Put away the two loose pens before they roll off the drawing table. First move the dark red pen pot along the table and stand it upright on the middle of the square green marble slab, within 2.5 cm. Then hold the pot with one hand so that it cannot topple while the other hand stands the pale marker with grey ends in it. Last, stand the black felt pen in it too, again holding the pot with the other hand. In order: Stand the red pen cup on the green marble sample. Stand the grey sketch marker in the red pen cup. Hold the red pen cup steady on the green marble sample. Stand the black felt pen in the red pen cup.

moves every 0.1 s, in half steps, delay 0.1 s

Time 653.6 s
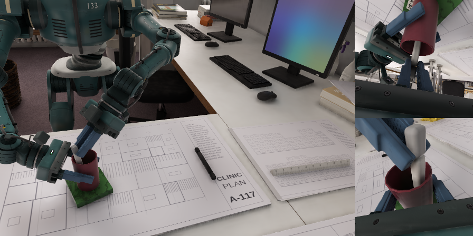C534 R456629377595531504504500400062e362594434 L447611372448567446574503433013e498571473

hold
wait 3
L500500500500500500519
hold
hold
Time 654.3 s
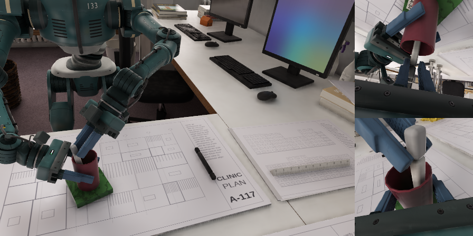C534 R456629377595531504504500400062e362594434 L447611372448567447574503433027e498571473

hold
hold
hold
L515482510
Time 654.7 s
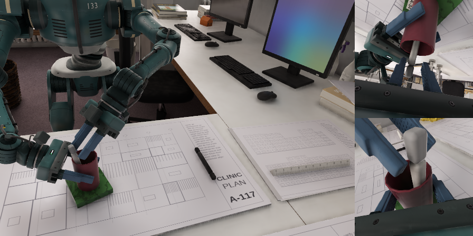C534 R456629377595531504504500400062e362594434 L447611372448567447574503433032e498571473

L531464525500498500500
L554452538502490501500
L574456548503484500506
L590472550505478496500e571460563
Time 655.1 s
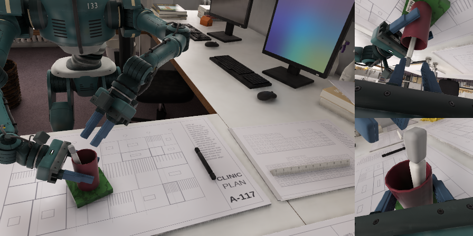C534 R456629377595531504504500400062e362594434 L458603380452567444578504438033e510566481

L597490550507472497500e563464563
L598508548508466499500e557476565
L600522550510464497500e547480561
L598532548508464496500
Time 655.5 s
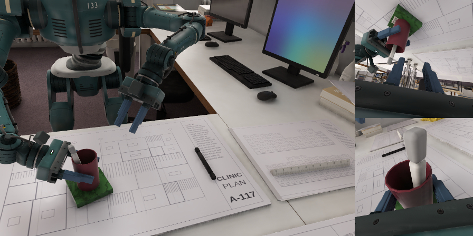C534 R456629377595531504504500400062e362594434 L480604391468572438591505459038e523560495

L597536547508464496500
L594544548510464497500
L593546549510462497500e525502547
L591550551510462497500e522502545
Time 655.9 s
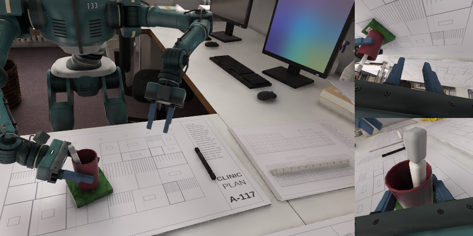C534 R456629377595531504504500400062e362594434 L501613402488576436599505487038e530559507

L589552551507464497500e521506547
L585556553507464497500e517510542
L581556556510464497500
L570548550510468497500
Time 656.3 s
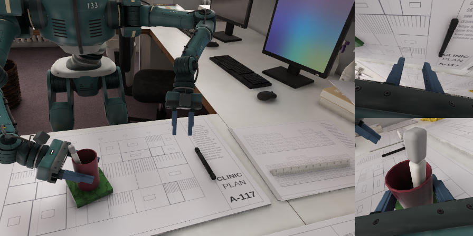C534 R456629377595531504504500400062e362594434 L517623412504579439599503511038e533561514

L557542544507472497500
L542534535504480498500
L529524525503486500500
L516512512501492498500
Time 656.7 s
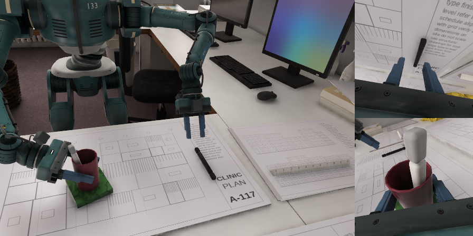C534 R456629377595531504504500400062e362594434 L529632422517582445595501530038e535564521

L505504503
hold
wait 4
L498498499
hold
